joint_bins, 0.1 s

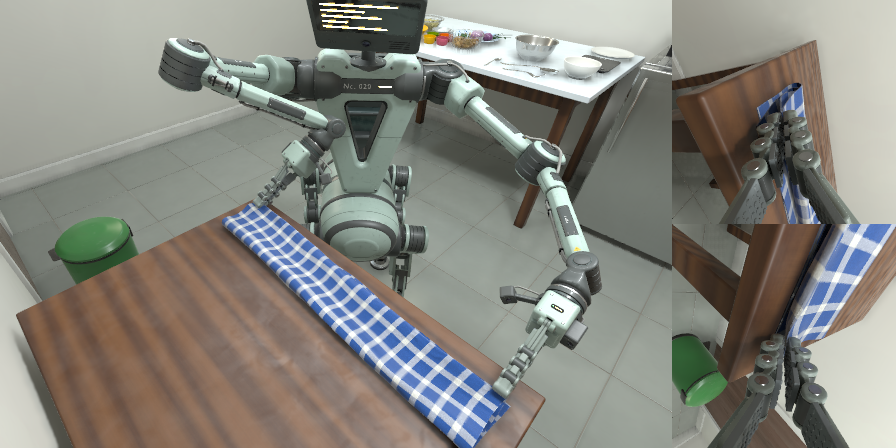R joints -65 147 59 144 -107 114 -125, 405 -258 785, 44 -67 -60, 56 -31 76, 2. L joints 72 34 -69 48 -46 37 -159, 864 175 786, 66 -69 -31, 21 -22 95, 2. Torso joints 207. Camera 1164 -86 1339, -77 1 -63, -1 100 2

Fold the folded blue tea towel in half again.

131 124 129 130 128 126 123 32 128 128 128 129 128 128 128 0 128
